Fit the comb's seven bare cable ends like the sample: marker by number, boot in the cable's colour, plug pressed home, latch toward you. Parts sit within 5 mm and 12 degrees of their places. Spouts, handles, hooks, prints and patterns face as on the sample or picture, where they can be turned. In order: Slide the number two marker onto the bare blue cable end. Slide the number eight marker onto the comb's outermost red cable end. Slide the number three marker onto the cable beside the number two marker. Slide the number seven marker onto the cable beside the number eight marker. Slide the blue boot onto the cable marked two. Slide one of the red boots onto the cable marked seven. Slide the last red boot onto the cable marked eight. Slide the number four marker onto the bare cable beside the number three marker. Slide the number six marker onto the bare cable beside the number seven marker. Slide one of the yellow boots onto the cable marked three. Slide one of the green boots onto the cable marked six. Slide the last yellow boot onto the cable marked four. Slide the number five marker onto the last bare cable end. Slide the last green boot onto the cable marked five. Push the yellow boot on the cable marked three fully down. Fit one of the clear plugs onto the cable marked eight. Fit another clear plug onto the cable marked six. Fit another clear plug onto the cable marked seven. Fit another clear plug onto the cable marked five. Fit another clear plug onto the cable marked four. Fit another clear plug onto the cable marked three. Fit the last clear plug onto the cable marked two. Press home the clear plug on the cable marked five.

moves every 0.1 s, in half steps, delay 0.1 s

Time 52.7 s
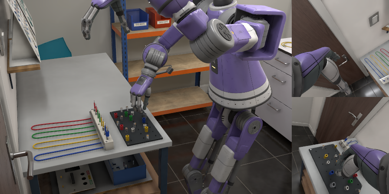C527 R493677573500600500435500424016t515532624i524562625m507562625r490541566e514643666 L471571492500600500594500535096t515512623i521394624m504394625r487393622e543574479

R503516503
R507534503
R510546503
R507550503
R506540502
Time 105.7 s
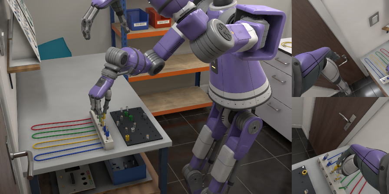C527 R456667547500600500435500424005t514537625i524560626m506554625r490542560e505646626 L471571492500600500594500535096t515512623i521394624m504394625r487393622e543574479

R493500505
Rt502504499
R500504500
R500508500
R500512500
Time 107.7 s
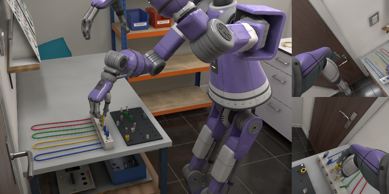C527 R455671548500600500435500424013t515533624i524564626m506558624r490542560e506647627 L471571492500600500594500535096t515512623i521394624m504394625r487393622e543574479

Rr500499504
R501502498m500501500
R504508495i500499500r500500502
R505514494
R504510495
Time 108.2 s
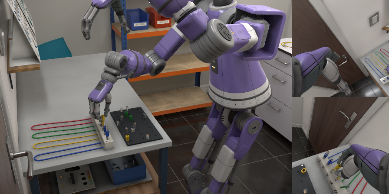C527 R455671547500600500435500424019t515530624i524564626m506563625r490540565e506647627 L471571492500600500594500535096t515512623i521394624m504394625r487393622e543574479

hold
R500500500
Rt500503500i500496500m500498500
Rt500505500i500494500m500496500
Ri500494500m500496500
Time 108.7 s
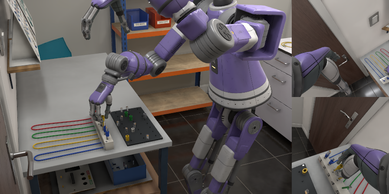C527 R455673547500600500435500424018t515530624i524563626m506563625r490541566e506648626 L471571492500600500594500535096t515512623i521394624m504394625r487393622e543574479

Rt500505500i500494500m500496500
Rt500504500i500494500m500495500
Rt500499500i500493499
Rt500501500i500497499m501500500
Rt501508497i499496498m500498498r500500499
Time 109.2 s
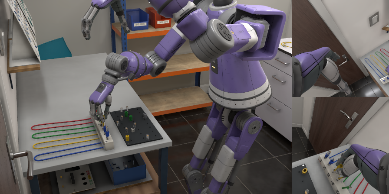C527 R455673547500600500435500424007t515534625i525554626m506557626r490541566e506648626 L471571492500600500594500535096t515512623i521394624m504394625r487393622e543574479

Rt502516495i498495498m500495497r500500497
Rt502514496
Rt501512496r500500497
Ri498494498r500500497
hold
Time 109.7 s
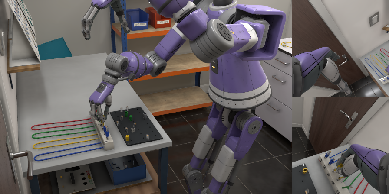C527 R456673547500600500435500424004t515537624i524554626m506557625r490541562e506648626 L471571492500600500594500535096t515512623i521394624m504394625r487393622e543574479

Rt501512496i498493497m499494497r500500497
Rr500501497
R500502500t501513496
R499518502t501514495r500501497
R499534502t501515495m500494498r500501498
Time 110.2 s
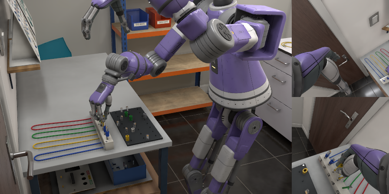C527 R456673546500600500435500424003t515537624i523553625m506556624r490542558e507648626 L471571492500600500594500535096t515512623i521394624m504394625r487393622e543574479

R499542502t502516494i499493497
R500536500i498492497m500494498r500501499
R502524501
Rm500494497
hold
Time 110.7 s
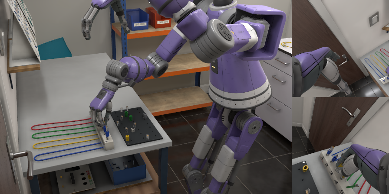C527 R455680547500600500435500424001t515538624i524552625m506556624r490543556e509649627 L471571492500600500594500535096t515512623i521394624m504394625r487393622e543574479

hold
Rt501508498i499497499m500497499
R500502500t500501500i501500500m500500501
Rt500499500i500501500m500501500
Rt500499500i500502500m500502500
Rt500498500i499502500m500502500
R500502500500498500500t500498500i500503500m500503500
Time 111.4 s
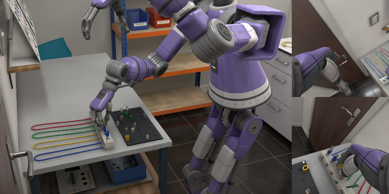C527 R455680547500600500435500424005t515536624i524554625m505557625r490543556e509649627 L471571492500600500594500535096t515512623i521394624m504394625r487393622e543574479

Rt500496500i500504500m500504500
Rt500498499
Rm500501500
Rt500499500i500504500r500498504
Rm501500500r500499505
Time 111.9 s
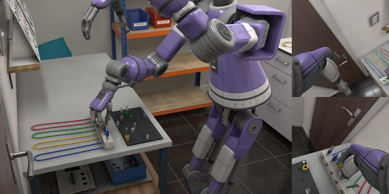C527 R455680547500600500435500424012t515533623i524559625m505561625r490543556e509649627 L471571492500600500594500535096t515512623i521394624m504394625r487393622e543574479

R500498500r500499505
R500488500m501501500r500499506
R500474500r500499505
R507460508t500499500r500499504
R516448521
